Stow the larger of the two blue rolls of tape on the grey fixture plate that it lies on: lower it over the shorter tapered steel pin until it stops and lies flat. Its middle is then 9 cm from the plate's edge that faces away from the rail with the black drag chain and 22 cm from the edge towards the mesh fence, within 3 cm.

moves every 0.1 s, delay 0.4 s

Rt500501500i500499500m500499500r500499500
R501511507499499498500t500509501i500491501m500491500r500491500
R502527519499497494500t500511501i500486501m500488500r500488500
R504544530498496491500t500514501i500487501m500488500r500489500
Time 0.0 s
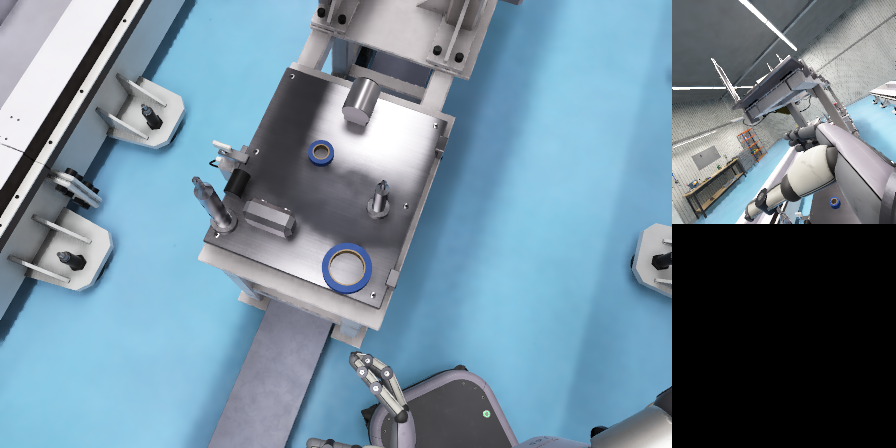C573 R502647246412501547546478586081t513490603i518589604m503590605r489590602e587627242

R505554538498495489500t500512500i500488500m500488500r500488500
R506558540497495488500t500512500i500490500m500488500r500488500
R506559540497495488500t500504500i500499500m500499500r500494500
R506558539497495488500t501516498i500492499m500495499r500495500
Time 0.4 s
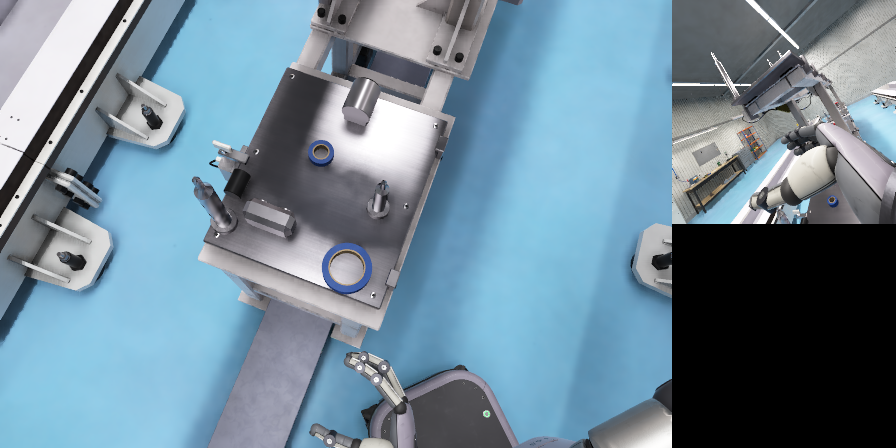C573 R502652249411504546544477587067t513499604i518577605m503580605r490580602e587628244

R505559539497495488500t500502500i500498500m500498500
R505559539497495488500t501514498i500490499m500493499
R505559539497495488500t499496500i500501500m500498500
R506559539497495488500
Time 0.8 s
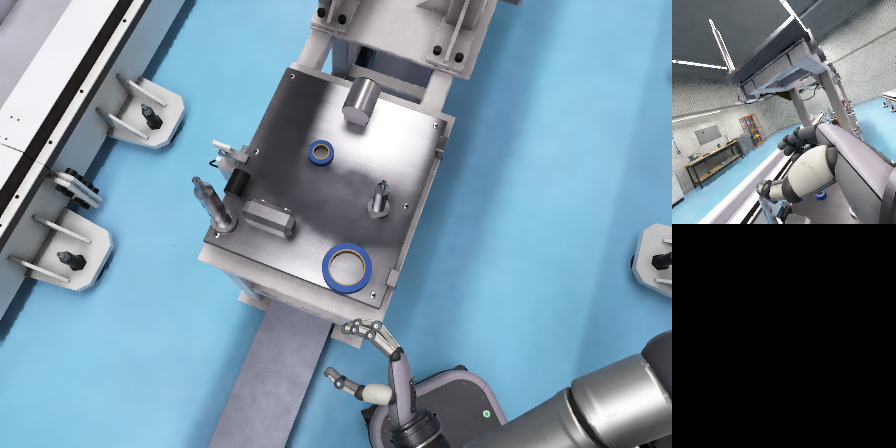C573 R504672263410517540535474590047t513510605i518569606m503571605r490569602e587630253

R505558539497496488500
R505558539497496489500
R505558539497496489500
R505559539497495489500
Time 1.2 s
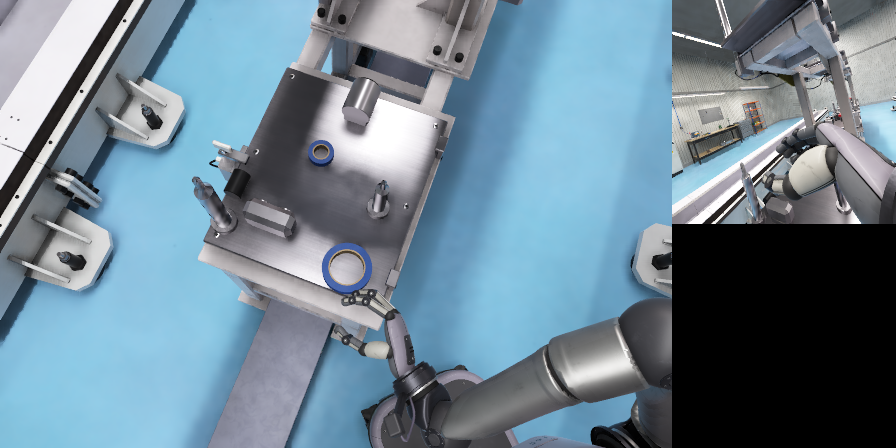C573 R505692276411531534526473593033t513518604i518563605m503565605r490566602e585635262

R505559540497495489500
R505559540497496490500
R505558540497496490500
R505558539497496490500
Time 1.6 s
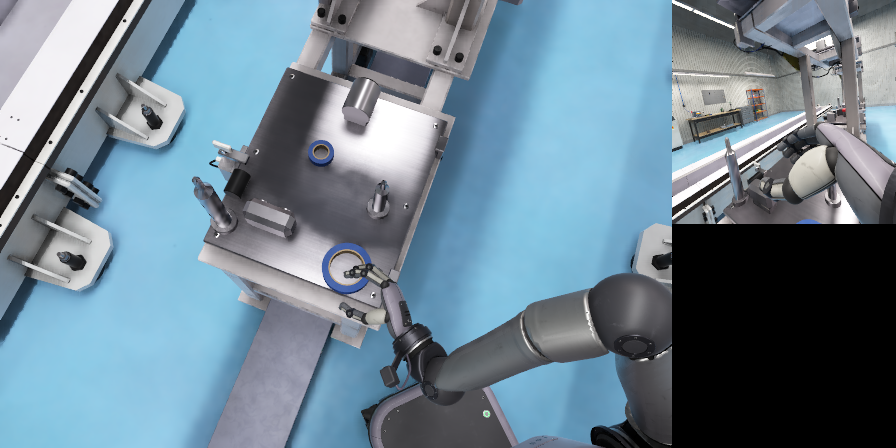C573 R507713289414543528518473595039t512514604i518565605m503566605r490566602e582642270

R505558539497496490500
R505557539497497491500
R505556539497497492500
R505553537497497493500
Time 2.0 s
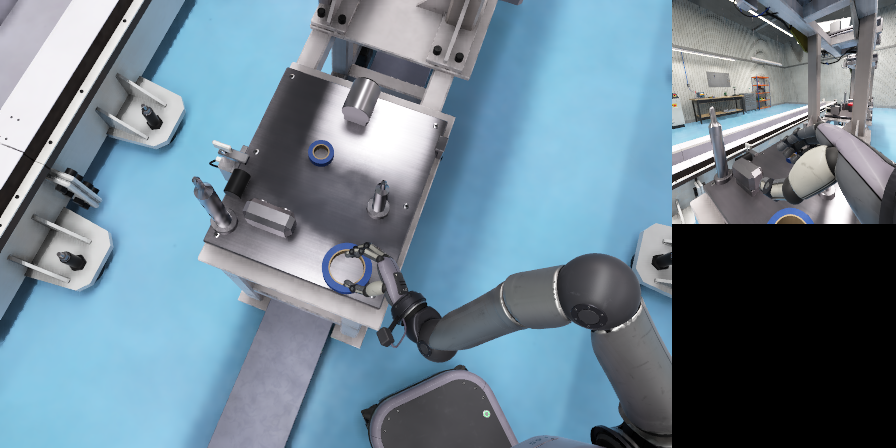C573 R508733303419554522509475596039t512513604i518565605m503566605r490566602e579653278

R505548534497497493500
R504536525498498495500
hold
R501507504
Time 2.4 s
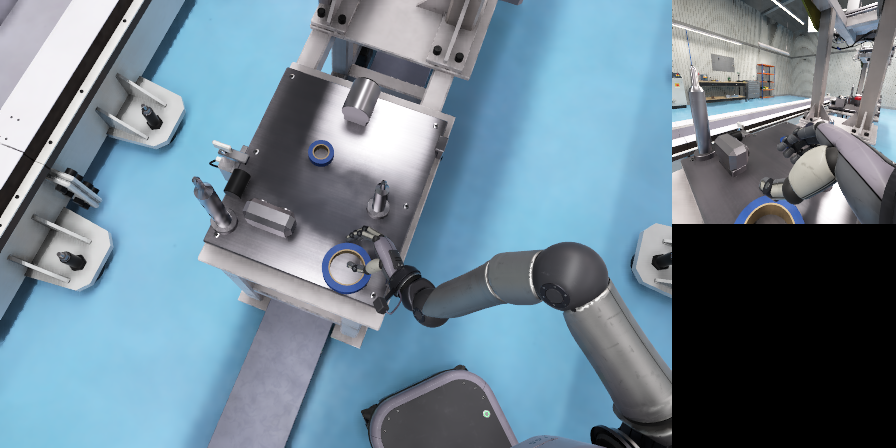C573 R510753316424563517503477597039t512513604i518565605m503566605r490566602e577666285

R500500500
hold
hold
hold
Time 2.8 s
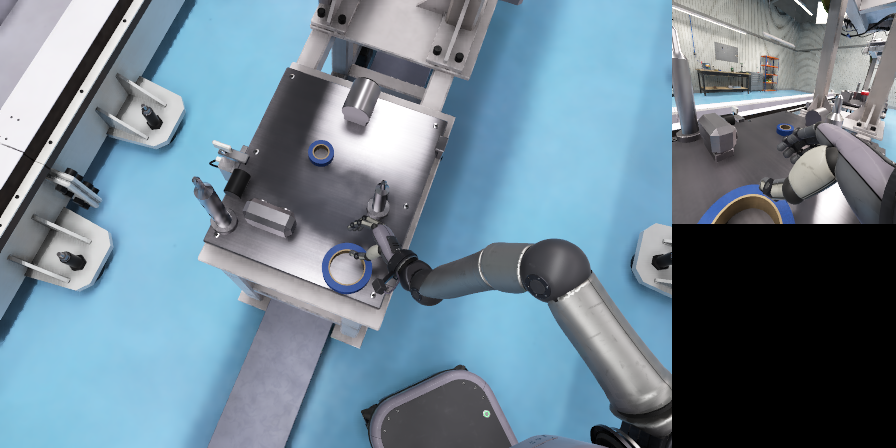C573 R511765324427567513499480598039t512513604i518565605m503566605r490566602e578677289

hold
R500498499
R499498498
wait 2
R500499499
hold
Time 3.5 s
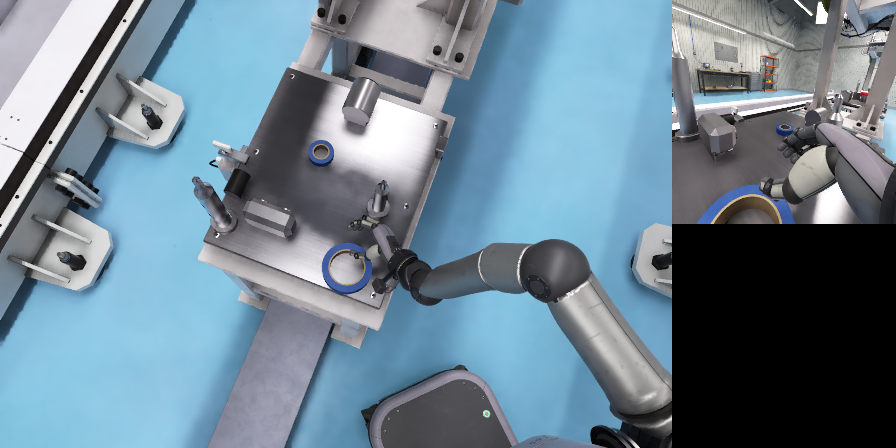C573 R511765324427567514499479598039t512513604i518565605m503566605r490566602e578677289

hold
R498514500
R496528500
R496538500
R497536500
R499528499
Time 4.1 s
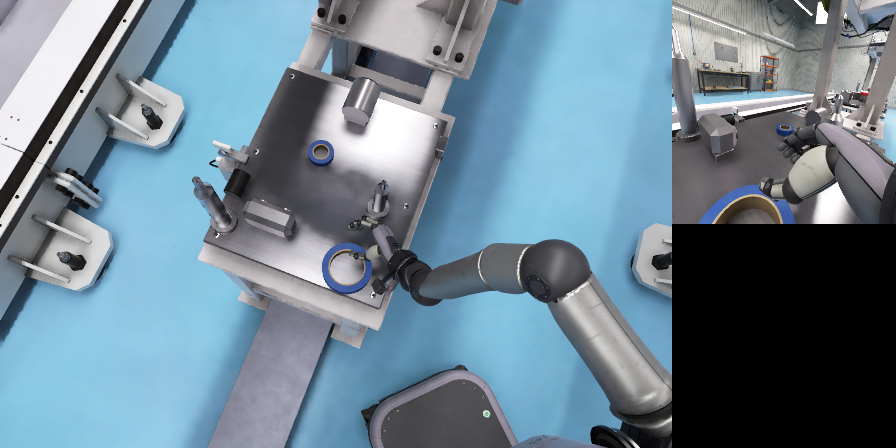C573 R511765324427567514499479598039t512513604i518565605m503566605r490566602e578677288

R500521499
R500512499
hold
hold
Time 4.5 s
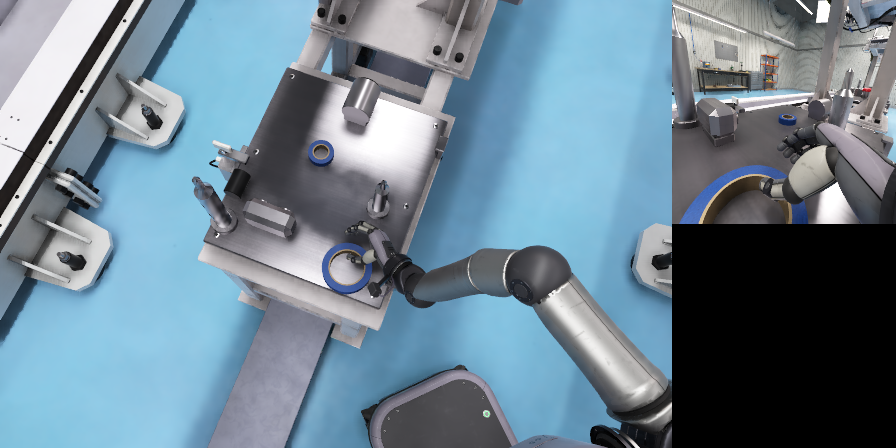C573 R509776324427567513499480598039t512513604i518565605m503566605r490566602e576687289

hold
Rt500504500i500496500m500496500r500496500
Ri500495500r500495500
Rt500504500i500495500m500496500r500495500
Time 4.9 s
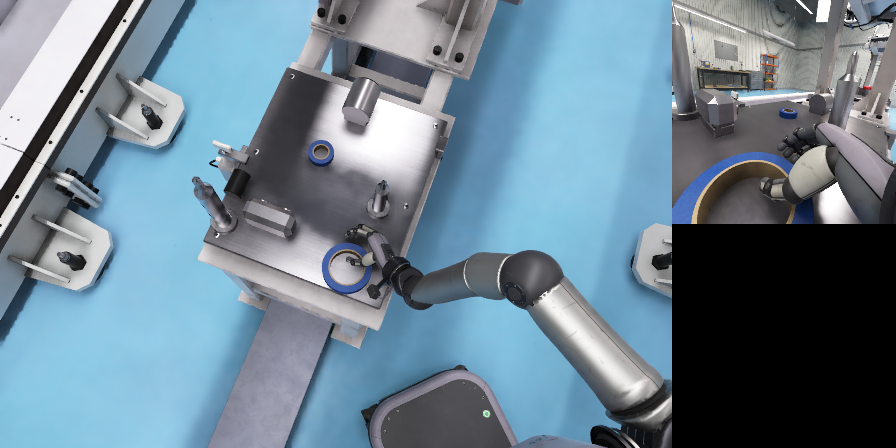C573 R509781324427567514499479598039t512513604i518565605m503566605r490566602e575692289

Rt500504500i500495500m500496500r500495500
Ri500495500m500496500r500495500
Rt500503500i500495500m500496500r500494500
Rt500503500i500495500m500496500r500494500
Rt500503500i500495500m500496500r500494500
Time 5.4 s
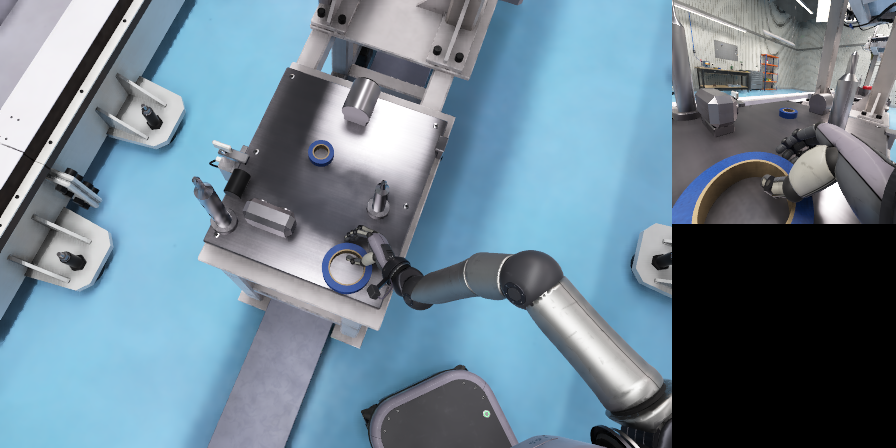C573 R509781324427567514499479598031t512517604i518560605m503561605r490561602e575692289

Rt500503500i500501500m500496500r500494500
Rt500503500i500501500m500496500r500494500
Rt500504500i500502500m500496500r500494500
Rt500504500m500496500r500494500
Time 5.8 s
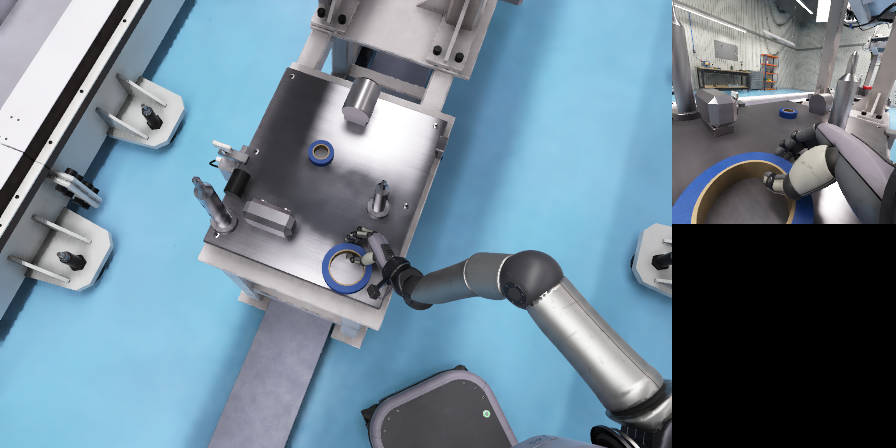C573 R509781324427567514499479598022t512521604i518555605m503556605r490554602e575692289

Rt500504500m500496500r500494499
Rt500499500m500496500
Rt500503499i500497499m500500499r500502499
Rt501510497i500494498m500499499
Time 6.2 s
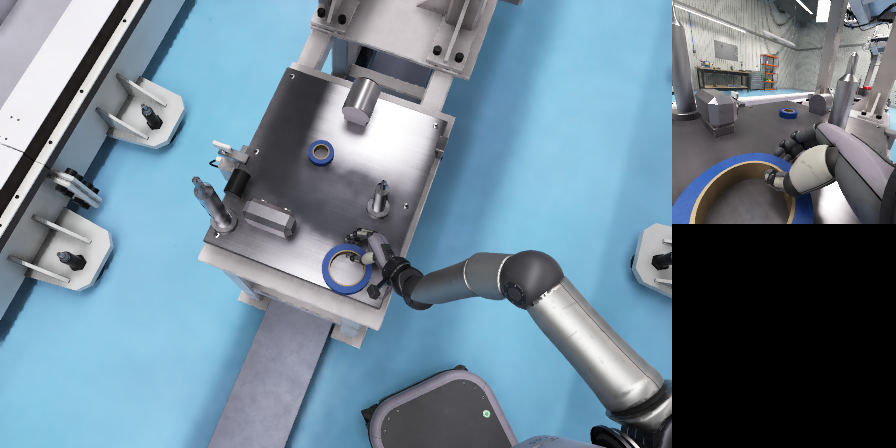C573 R509780324427567514499479598017t513524604i518555605m503551605r490547603e575692289

Rt501516495i500491497m500498498r500504500
Rt501511497i500494499m500497499r500501500
R501498500r500499500
R503488501
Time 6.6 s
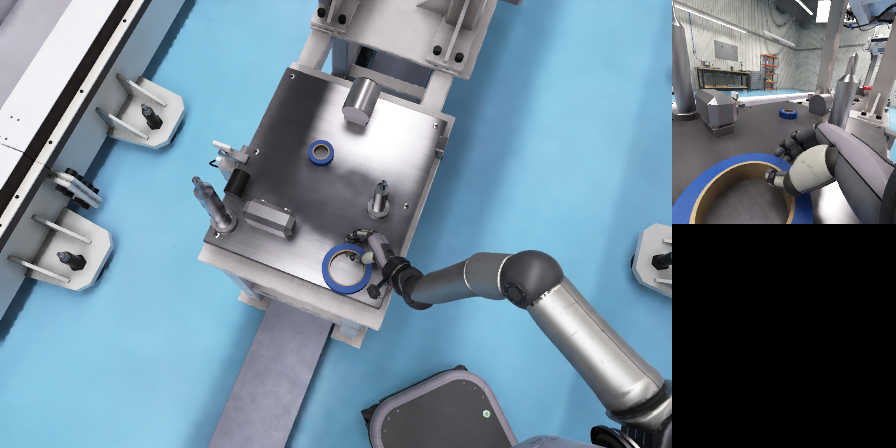C573 R509780324427567514499479598014t513525604i518554605m503550605r489545602e575692289

R505475502t500510497i499493498m500496499
R507459505
R509448507500501500500e509451500
R511440512500502500500t502513496m501496498r500498499e513444497
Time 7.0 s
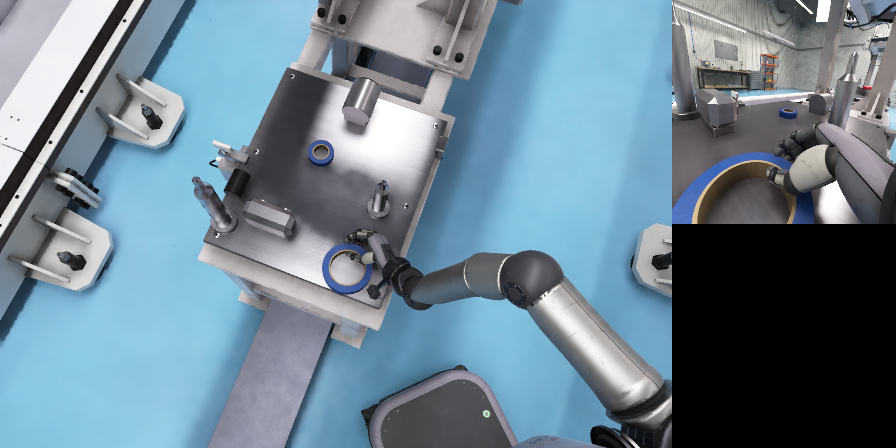C573 R510780324427567514499480598012t513527604i518554605m503550605r489546602e575692289

R512436515500504500500t503515496i500493498m501495498
R513435519500505500500t503516495i500492498
R514435522500505500500
R515437526500505500500i499492497
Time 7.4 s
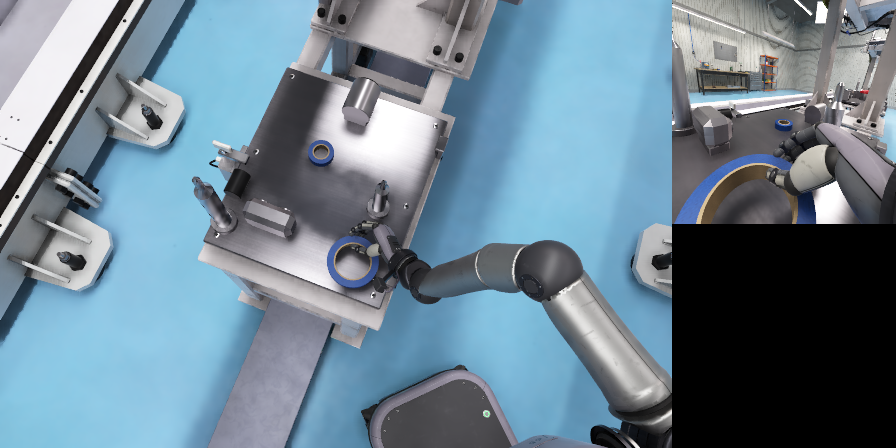C573 R512767326427567514500479598012t512526604i518553605m503550605r489547602e578682289

R517440531500505500500
R519450539500505500500
R522462545500505500500
R522481548500505500500
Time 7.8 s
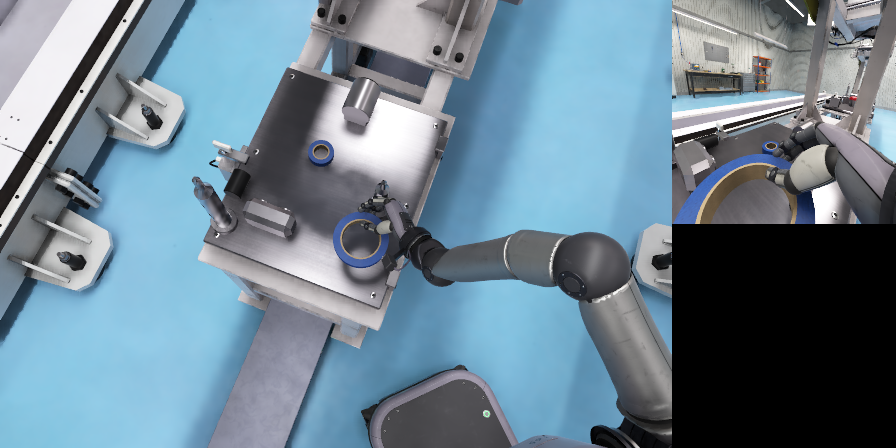C573 R516746333428567518505479598012t512527604i518552605m504550605r489546602e583663287

R522499546500505500500
R518513538500504500500
R515520529500503500500
R509515516
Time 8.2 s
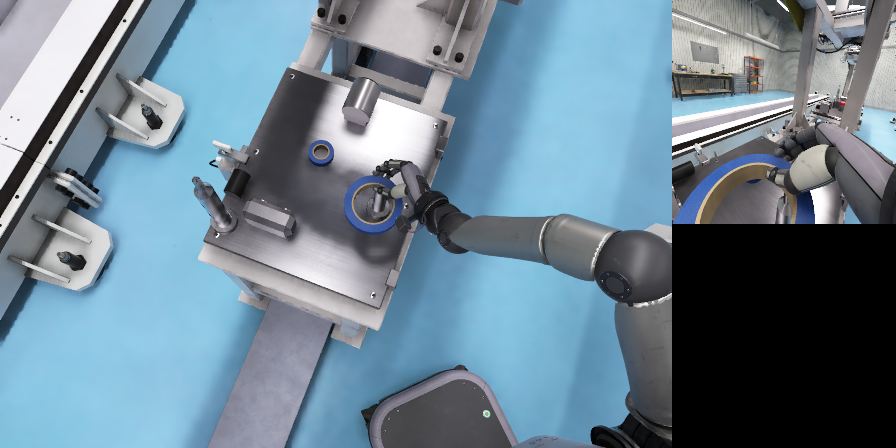C573 R523730347429567522511479597012t512527604i518552605m504550605r489546602e591652285

R505508507
hold
hold
hold
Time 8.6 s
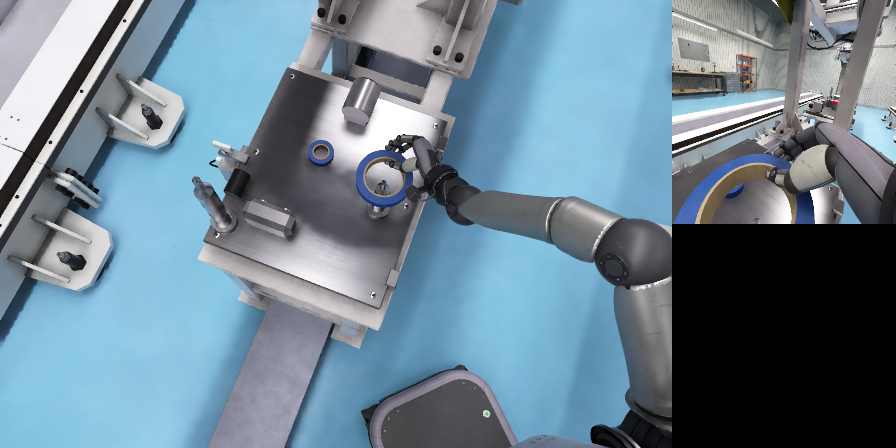C573 R528733359430567525515480597012t512527604i518552605m504550605r489546602e595658290

R499514499
R499531499
R498548498
R499554499
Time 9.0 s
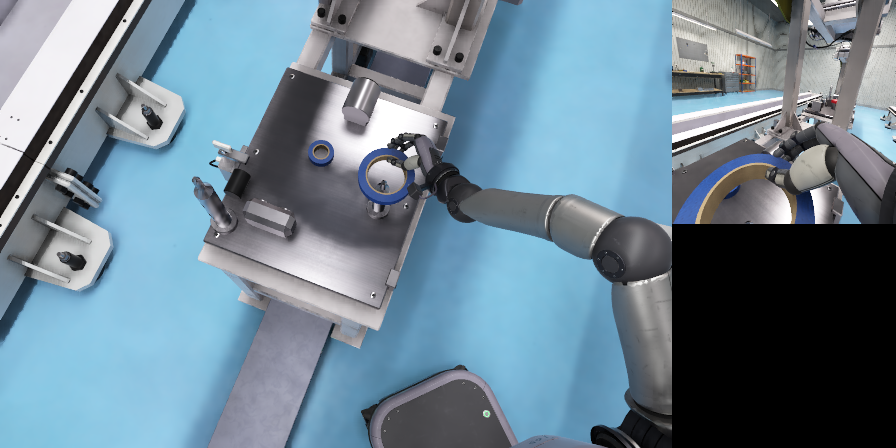C573 R530735361430567525515480597012t512527604i518552605m504550605r489546602e596660291

R499555498
R500552498
R500548498
R500543499
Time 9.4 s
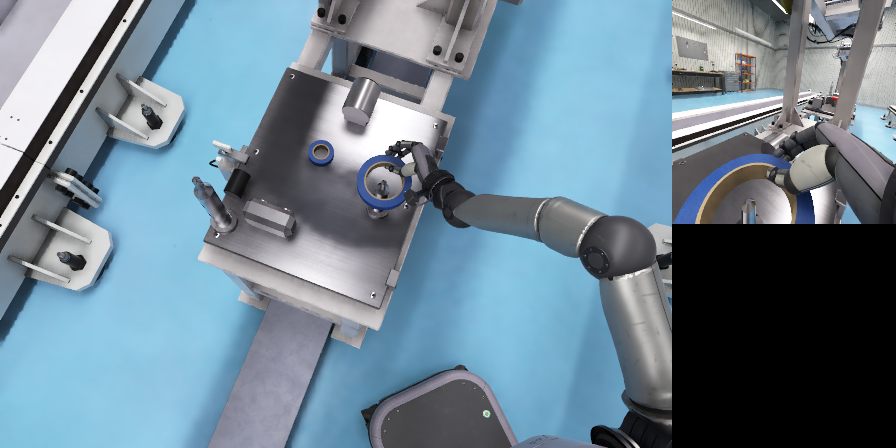C573 R529746361430567525515480597012t512527604i518552605m504550605r489546602e594666294

R500538499
R500534498
R500528498
R500524498
